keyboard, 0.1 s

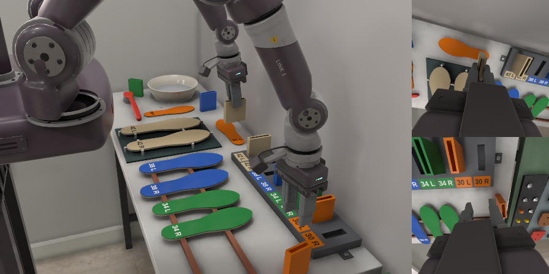R 182 499 646, 5 100 2, 47 0 -88, 38. L 89 464 1138, 16 98 8, 39 1 -92, 15. Base. Camera 598, 0 46 89, 100 0 0

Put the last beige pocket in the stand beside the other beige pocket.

R> a1 s18 q1 j1 L> d10 r6 s21 x4
